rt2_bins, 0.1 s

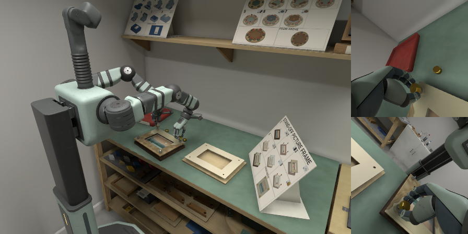R 506 -139 940, 0 0 -100, -99 14 0, 19, tips 12 23 104, 20 54 105, 6 55 105, -9 36 47. L 521 74 942, 1 1 -100, -50 -86 -1, 19, tips 13 -23 104, 20 -55 105, 5 -55 105, -9 -36 46. Base. Camera -343 -886 1617, 66 61 -43, 68 -74 -1

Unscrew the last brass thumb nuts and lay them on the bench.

0 128 128 128 128 128 129 242 128 128 128 128 128 128 128 128 128 128 128 128 129 128 129 128 128 128 241 128 128 128 128 128 128 128 128 128 128 128 128 128 128 128
